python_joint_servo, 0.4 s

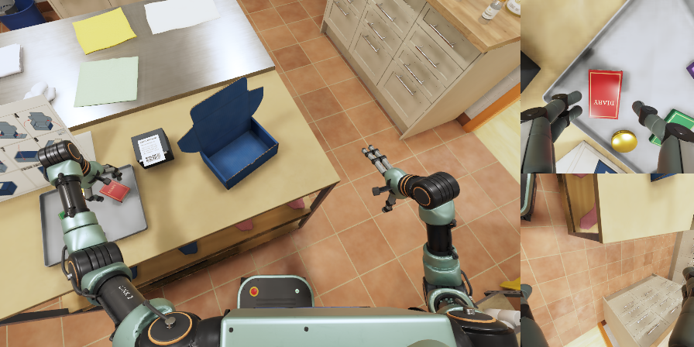R joints 9 30 132 36 -104 4, 482 -270 1036, 48 13 -87, 81 32 50, 126, tips 0 -102 125, 12 100 130, -12 102 129. L joints 34 49 56 40 -99 -49, 493 628 939, 1 -1 -100, -91 41 -1, 71, tips 0 45 146, 12 -43 146, -12 -44 147. Torso joints 760. Base. Camera 169 111 1780, 41 -2 -91, -1 -100 2
right.servo_j([0.149, 0.516, 2.310, 0.634, -1.815, 0.063])
right.gripper.move(0.126)
right.move_thumb(0.000, -0.102, 0.125)
right.move_index(0.012, 0.100, 0.130)
right.move_middle(-0.012, 0.102, 0.129)
left.servo_j([0.586, 0.851, 0.978, 0.698, -1.720, -0.860])
left.gripper.move(0.071)
left.move_thumb(0.000, 0.045, 0.146)
left.move_index(0.012, -0.043, 0.146)
left.move_middle(-0.012, -0.044, 0.147)
torso.move(0.760)
base.move(0.000, 0.000, 0.000)

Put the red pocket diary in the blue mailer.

right.servo_j([0.149, 0.516, 2.311, 0.634, -1.815, 0.063])
right.move_thumb(0.000, -0.103, 0.125)
right.move_index(0.012, 0.102, 0.128)
left.servo_j([0.602, 0.797, 0.860, 0.642, -1.618, -0.909])
left.move_index(0.012, -0.044, 0.146)
left.move_middle(-0.012, -0.044, 0.146)
